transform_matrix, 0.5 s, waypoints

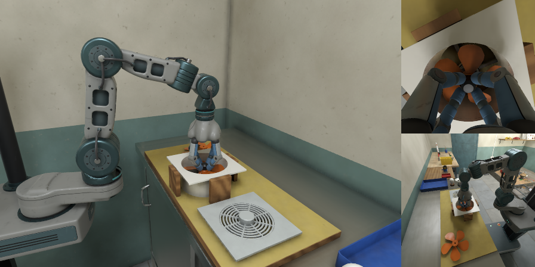R 541 -51 97, 0 0 -100, 46 -89 0, 23, tips 0 -19 158, 20 0 157, 0 22 157, -21 0 157. Base. Camera 274 -740 473, 32 88 -34, 94 -34 1
matrix: 0.886 0.464 0.003 0.541 0.464 -0.886 0.000 -0.051 0.003 0.001 -1.000 0.097; gripper: 0.023; thumb: 0.000 -0.019 0.158; index: 0.020 0.000 0.157; middle: 0.000 0.022 0.157; ring: -0.021 0.000 0.157
base: 0.000 0.000 0.000

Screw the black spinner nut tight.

matrix: 0.939 -0.344 0.001 0.542 -0.344 -0.939 0.000 -0.052 0.001 -0.001 -1.000 0.098; gripper: 0.006; thumb: 0.000 -0.009 0.153; index: 0.005 0.000 0.150; middle: 0.000 0.008 0.150; ring: -0.008 0.000 0.151
